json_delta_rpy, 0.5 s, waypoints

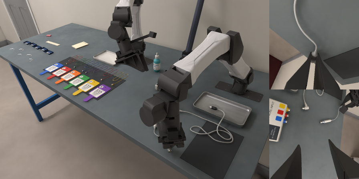R 353 -20 962, 22 57 -79, 82 33 46, 60. L 533 218 825, 20 20 -96, -67 74 2, 11. Camera 912 436 1387, -59 -55 -59, -64 76 -7

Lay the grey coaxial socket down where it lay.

{"right": {"position": {"x": 0.1, "y": 0.1, "z": 0.0}, "rotation": {"roll": 0.0, "pitch": 0.0, "yaw": -0.1}}, "left": {"position": {"x": -36.0, "y": 2.0, "z": 6.8}, "rotation": {"roll": 0.3, "pitch": 3.7, "yaw": 19.1}, "grip": 0.09}}
